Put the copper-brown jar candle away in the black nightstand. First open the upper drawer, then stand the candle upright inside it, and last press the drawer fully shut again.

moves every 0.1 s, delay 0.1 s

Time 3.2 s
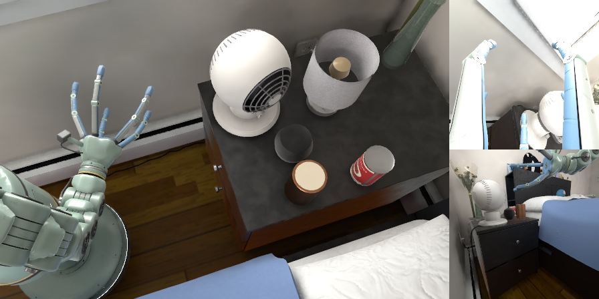C568 R427701364512507599597521487182t500400692i595469692m559581692r441581692l405469692e424647268

hold
R502501500499500500500t500506500i494502500m497495500r503495500l506502500
R505503500498500501500t500512500i489504500m493491500r507491500l511504500
R509507500495501503500t500511500i489504500m493491500r507491500l511504500
R515512500491501504500t500508500i490503500m494491500r506491500l510503500
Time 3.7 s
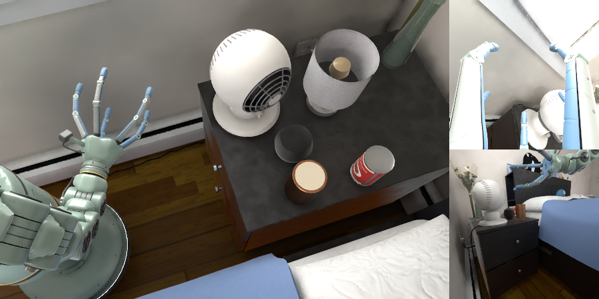C568 R429702364512511599596523485165t500411692i584473692m552572692r448572692l416473692e424645269

R520516500487501506500t500506500i490503500m494491500r506491500l510503500
R524520499484502507500t500505500i490503500m494491500r506491500l510503500
R525522500483502508500t500506500i490503500m494491500r506491500l510503500
R525523501483503508500t500507500i490503500m494491500r506491500l510503500
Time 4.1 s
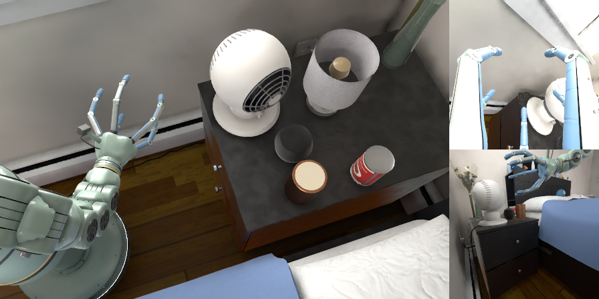C568 R438711364512531594594528479143t500419692i572477692m545561692r455561692l428477692e425636276

R525523501483503507500t500508500i490503500m494491500r506491500l511503500
R524522501483504507500t500508500i489503500m493491500r507491500l511503500
R524523502482505507500t500509500i489503500m493491500r507491500l511503500
R524522503482505507500t500509500i489504500m493491500r507491500l511504500
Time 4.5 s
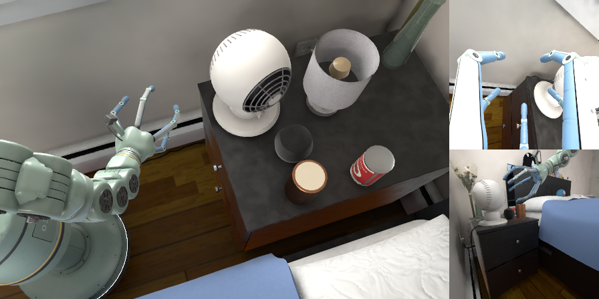C568 R448722364511554583589532468117t500429692i559481692m536550692r464550692l441481692e427630289

R522525502482505506500t500509500i489504500m493491500r507491500l511504500
R521525503482506505500t500509500i489504500m493490500r507490500l511504500
R520526503482507505500t500510500i489504500m493490500r507490500l511504500
R519527503483507504500t500510500i488504500m493490500r507490500l512504500
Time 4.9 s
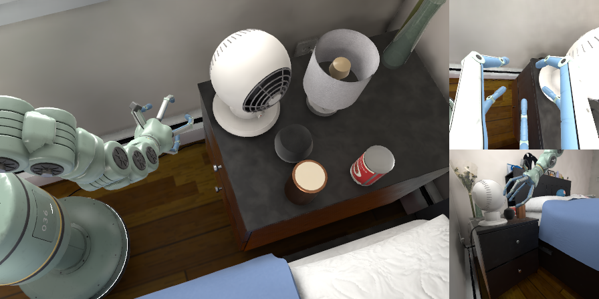C568 R457734364510574567584530454089t500442692i545485692m527538692r472538692l455485692e428628306

R519528502482507503500t500511500i488504500m493490500r507490500l512504500
R516529502482507503500t500512500i488504500m493490500r507490500l512504500
R515531502483508502500t500512500i488504500m492490500r508490500l512504500
R513534500483509501500t500512500i489503500m493491500r507491500l510503500
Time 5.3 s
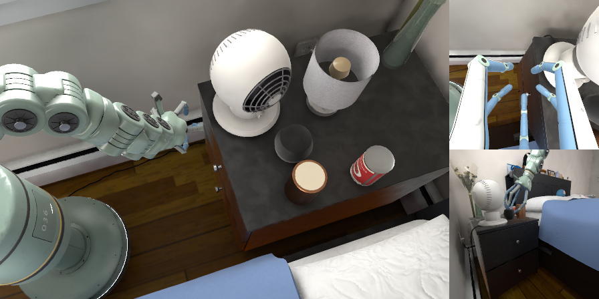C568 R464745364511587548579522442062t500455692i532490692m520527692r480527692l468490692e428631319

R511535499483509499500t500513500i494502500m497495500r503495500l506502500
R509537498483509497500t500513500i497501500m498497500r502497500l503501500
R508541494484510495500t500502499i497501499m498497499r502497499l503501499
R504545491486510493500t500509497i485505495m491487495r509487495l515505495
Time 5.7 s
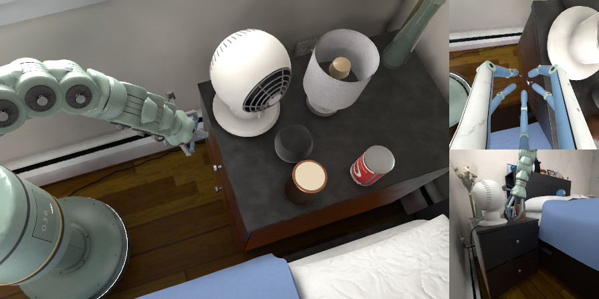C568 R469760362517595524570505429040t500471692i524492692m515520692r485520692l476492692e426641334

R504547488489510490500t500504500i499500500m500500499r500500499l501500500
R502551483492509487500t500507499i494502498m497495498r503495498l506502498
R504540482496507487500t500512496i488504495m493490495r507490495l512504495e497535513
R501527486499503491500t500500501i505498501m503504502r497504502l495498501e506520507
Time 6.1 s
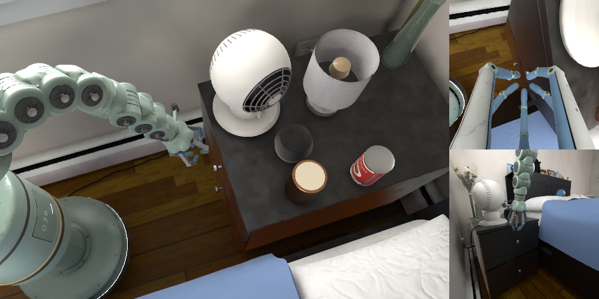C568 R472779356533594508560486421026t500477690i516495689m510514689r490514689l484495689e423657343

R499517490501501494500
R495516491501500496500
R497513491500501496500
R499512491500501495500
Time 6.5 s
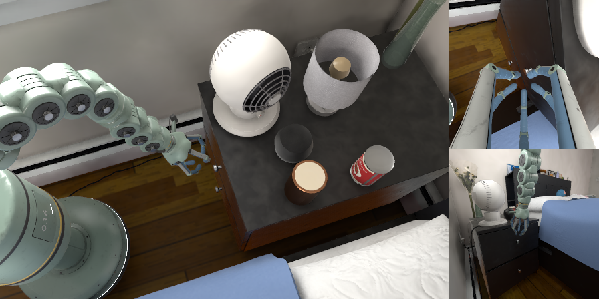C568 R473787352541591509557483419035t500476692i522493691m514519691r486519691l478493691e427665343

R501512492501501495500
R501513492502501495500
R501517487504500494500e501521489
R501521482506500492500
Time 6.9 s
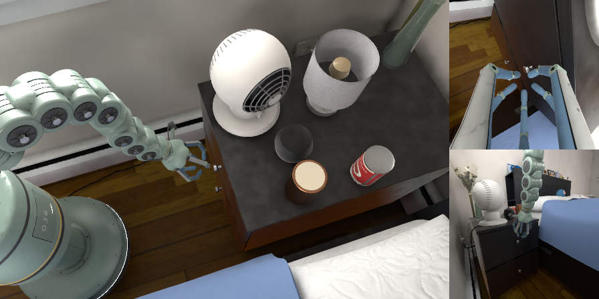C568 R474791350547588511555481418035t500476692i523493691m514519691r486519691l477493691e427669342

R499520483506500493500
R499514489504500494500
R499507494
hold
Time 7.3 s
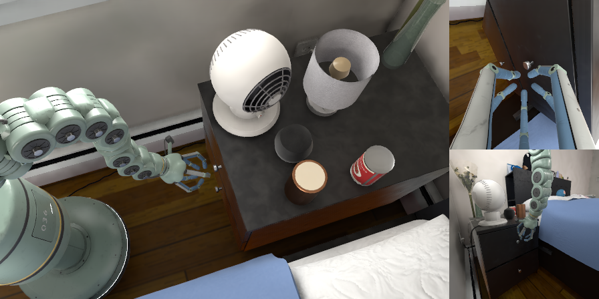C568 R475798344554582517553482417035t500476692i523493691m514519691r486519691l477493691e429680335

hold
hold
R503502503t500498500i501500500m501501500r499501500l498499500
R506506506t500497500i503499500m502502500r498502500l497499500
R510512511501499500500
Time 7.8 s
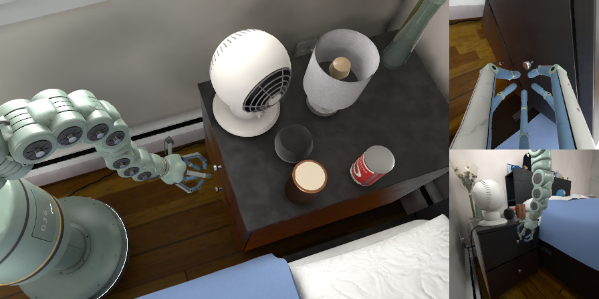C568 R476799345555582517553482417038t500474692i524492691m515520692r485520691l476492691e429682335

R513517515
R515521515
R516521514
R513518508
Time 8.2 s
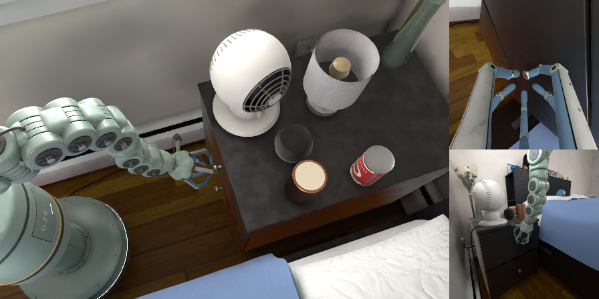C568 R481806351554582518554482418040t500473692i526492691m516521692r485521692l475492691e432688335

R509514504
R507509503
R506506502
R502505500
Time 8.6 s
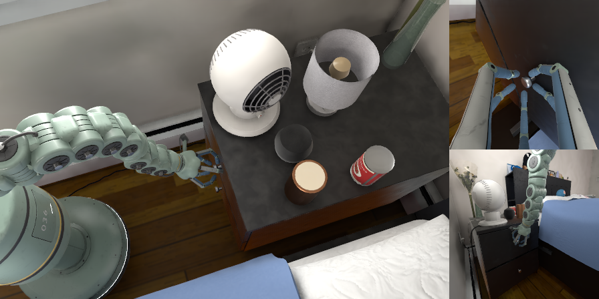C568 R485811353554582518554483418040t500473692i525492691m515521691r485521692l475492691e434695334

hold
Ri501500501
Rm501502501
hold
R501500500t500506500i496501501m497496501r503495500l505501501
R502500501t500512500i491503500m494492500r507491500l510503500
R503500501t500513500i488504500m493490500r507490500l511504500
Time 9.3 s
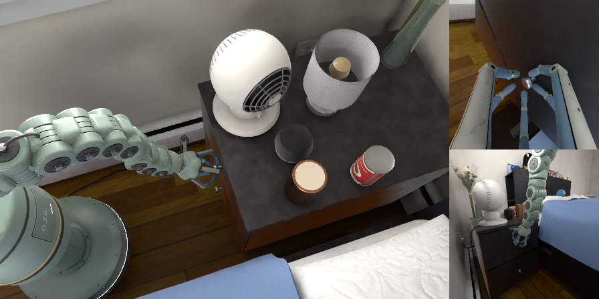C568 R486812353555582518554483418034t500477692i522493692m514519692r486519692l477492692e434696333

R502501501t500501499i498501499m499498499r501499499l502501499
Rt500507495i486504493m492489493r507491494l511504494
Rt500520489i470510484m482475484r517477485l527509485
Rt500532483i455515473m473462473r525465475l541513475
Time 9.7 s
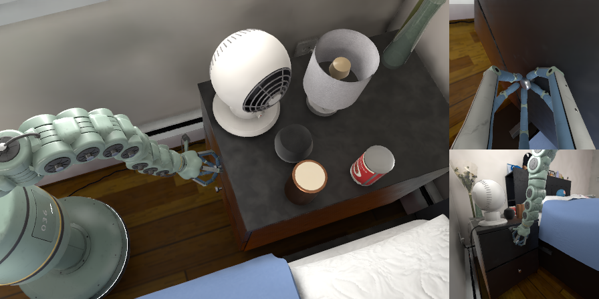C568 R486812353555582518554483418020t500483690i518494691m510514691r491512690l485495690e434696333

Rl535512479
Rt500529485m473463474r524467477l533511481
Rl533511481
R497492499l530510484
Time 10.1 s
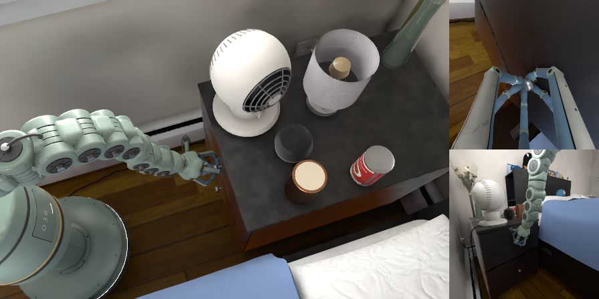C568 R486814353554582518554483418007t500492687i515495689m508511690r496506687l495498683e435698333

R492493498501500498500r520472479
R483494495501501496500
R474495493501501496500
R465496490501501497500
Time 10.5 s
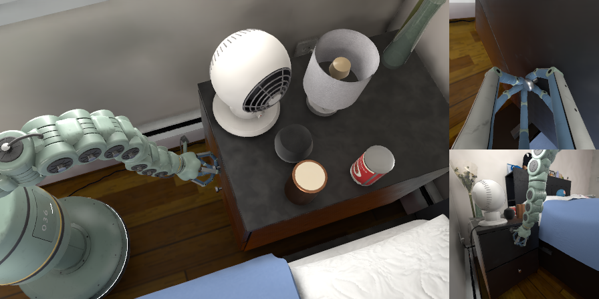C568 R484814353555581518553482417007t500492687i515495690m508511690r496506687l495498683e433698334

R458497488501500498500
R453498486
R450499485500500499500
R449500485500500498500t500521488i464512477m477469476
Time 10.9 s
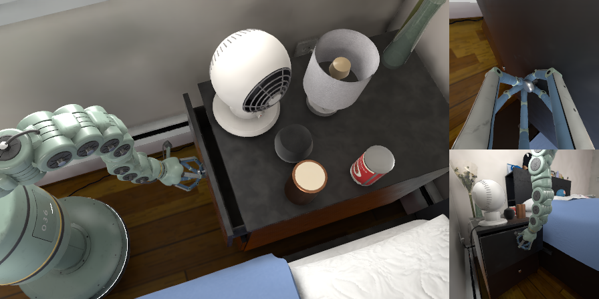C568 R468815347558579519552481417002t500493686i509497688m505507688r497505686l496499684e424701337

R449502484
R449502484500500500500i466511478m478470477
R450503484500500501500i467511479m479471478
R451504485499500502500t500524488i464512478m477468477r521471479l532510482
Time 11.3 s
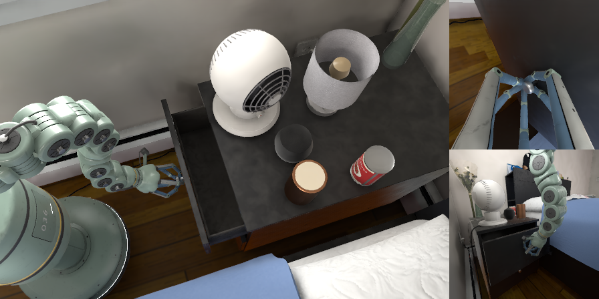C568 R452816342559578519552481417000t500494686i507498687m504506687r497504686l496499684e415704340

R454504486
R460503487
R508499502500500500500t500525487i463512477m476467476r522470478l533511481
hold
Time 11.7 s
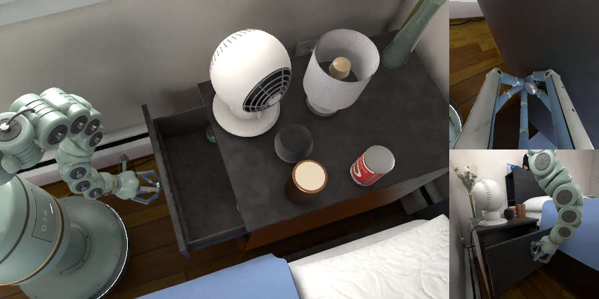C568 R435817337558580519553482417000t500494687i506498687m504505688r497504686l496499685e405709344

Rt500526486
Rr523469477l534511480
R504499503m476467475l533511480
Rt500521489i470510482m479472480r520473482l527509485
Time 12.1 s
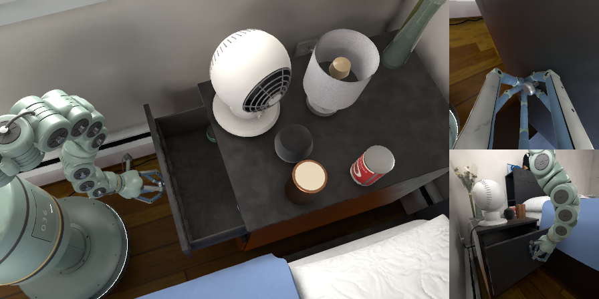C568 R440817338558579519552481417000t500494687i505498687m503505688r497505687l496499685e408708343

Rt500514494i480506489m485480488r514481490l517505492
Rt500505497i491503495m492488494r508489496l506502498
Rt500497501i503499501m498498500r501499501l495498503
Rt500496501i505498501m499499500r500500501l492498503
Ri505498502l493498503
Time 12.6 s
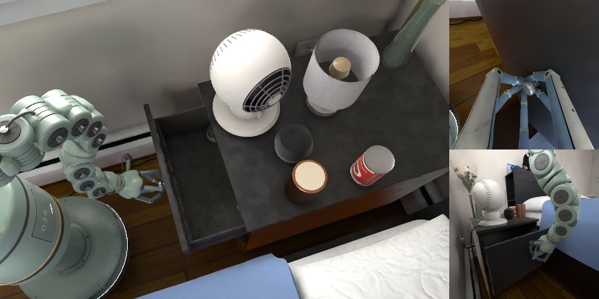C568 R440817338558579519552481417004t500491689i507498688m504506690r495507690l494498687e407708343

hold
Rt500505498i497501498m494492496r506492496l507502498
Rt500515493i484505491m486480488r514480489l522507490
Rt500523488i473509483m479471480r521471481l532511482
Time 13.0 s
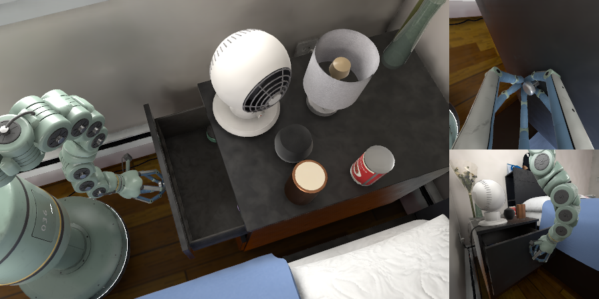C568 R440817338558579519552481417004t500490689i507498688m504506690r495506690l489496689e407708343

Rt500513494i485505491m486480488r513482489l519506490
R504499502t500503499i496501498m493490495r505493496l506502498
Rt500495502i507498502m500500499r499502500l495498502
hold
Rm499499499
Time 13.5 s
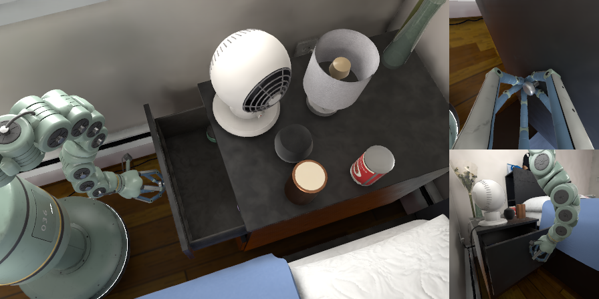C568 R440817338558579519552481417004t500490689i507498687m504506690r495506689l491497689e407708343

Rt500504498i499500499m495493496r505494497l506502497
Rt500516493i485505492m486481489r514481489l521507490
Rt500526487i472509482m478469478r522470479l534511480
Rt500520489i477508485m480473481r518475482l528509484
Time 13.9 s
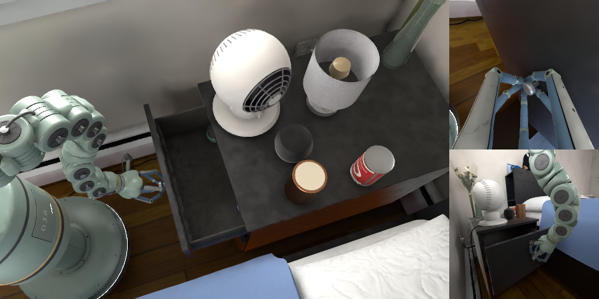C568 R440817338558579519552481417000t500493688i505498686m504505689r497504688l494498687e407708343

Rt500511495i487504493m487482489r511485490l515505492
Rt500502499i499500500m494492496r504495497l504501499
Rt500494502i509497504m501501501r498503502l494498503
Rm501501500r498503501l494498502
R502499502
R500498502t500505498i500500499m495493496r504494496l506502497
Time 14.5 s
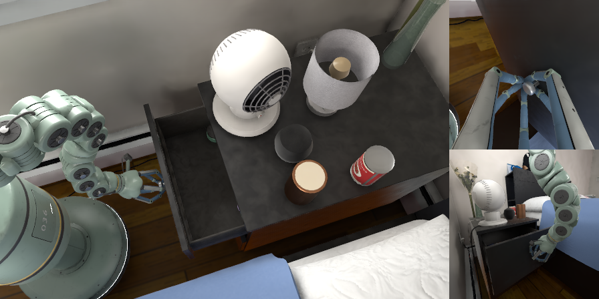C568 R440817338558579519552481417007t500488689i507498688m505506690r494508690l488496689e407708343

R495498500t500518493i485505491m486480488r514480488l523508489
R489499497t500529485i469510479m477468476r523468477l537512478
R483500495500500500500t500523488i472509482m479471478r520472480l532510481
R477500493t500513493i482506490m485479486r513481488l520506490
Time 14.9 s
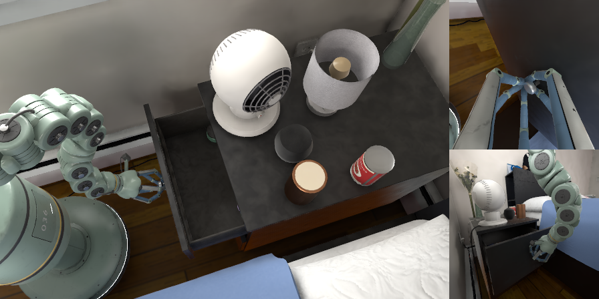C568 R438817338558579519552482417000t500495687i507498686m504505689r497504687l494498686e405709345

R478500493t500504497i493502497m492489493r507491495l508503496
R483500494t500496501i505499503m499499499r500500501l497499502
R488500496t500494502i507498504m501501501r498502502l494498503
Ri504499502m499499499
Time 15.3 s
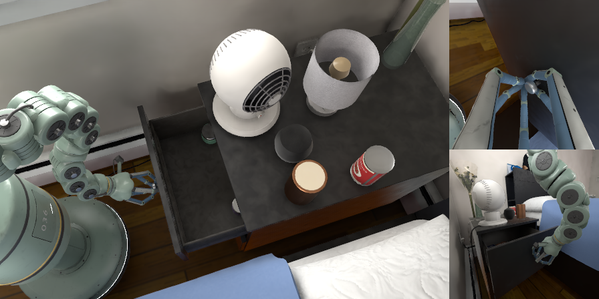C568 R433817336558579519552482417003t500493687i510497688m506508690r497504688l492497687e401711346

Rt500505498i490503496m492488494r505494496l506502497
Rt500519491i471509485m480473483r515479486l525508487
Rt500529484i456514473m471460470r523468475l538512475
Rt500521489i464512479m476466477r517477483l530510482
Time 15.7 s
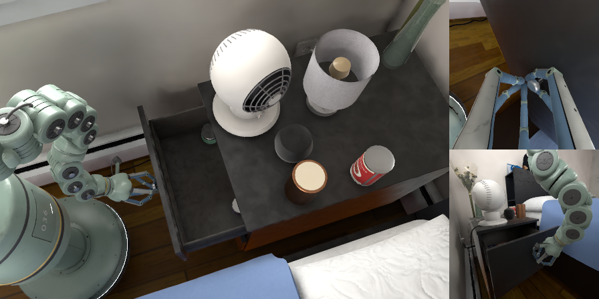C568 R432817336558579519552482417002t500493687i513496689m508511691r499502687l492497687e400711346

Rt500512494i478507489m484479487r509487492l518506490
Rt500504498i490503496m492488494r502497499l507502497
Rt500495502i502499502m499498500r495507504l495498503
Rt500494502i502499501m499499499r494508504l494498502
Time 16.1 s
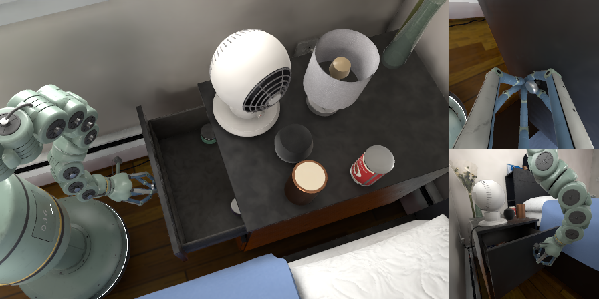C568 R432817336558579519552482417000t500492687i509497688m506508690r500501686l492497687e400711346

Rl496499502
Rt500505498i490503496m492489494r503496498l508502497
Rt500520491i472509486m481474484r515479487l526508487
Rt500530484i457514473m472462472r524467475l540513475
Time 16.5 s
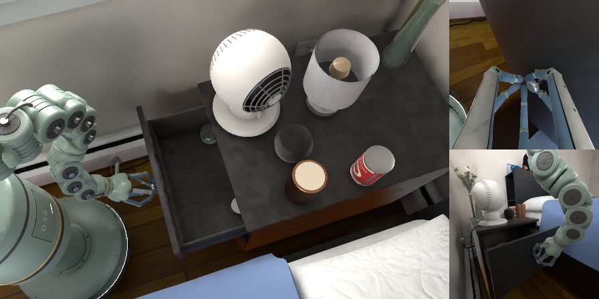C568 R431817336558579519552482417009t500489689i512496690m507510691r495507689l489496689e400711347

Rt500522488i463512478m476467476r518475481l532511480
Rt500513494i476508487m483477485r511484490l521507489
Rt500505498i487504494m490486492r505493497l510503496
Rt500496501i499500499m497496498r498502502l498499501
Rt500494502i502499501m499499499r496505503l494498502
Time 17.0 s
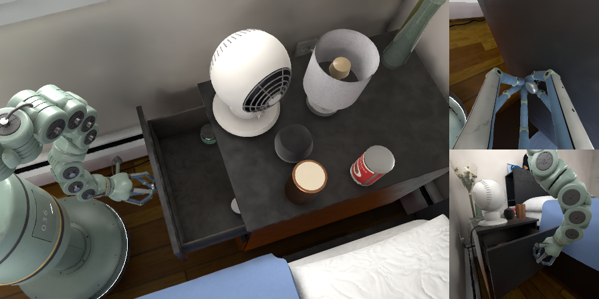C568 R432817336558579519552482417000t500493687i508497689m505507690r499501686l493498687e400711346

Rr497505503
Rt500504499i490503496m492489495r502497499l506502497
Rt500519492i472509486m481474485r514480488l525508488
Rt500530484i457514473m472462472r523468475l540513476
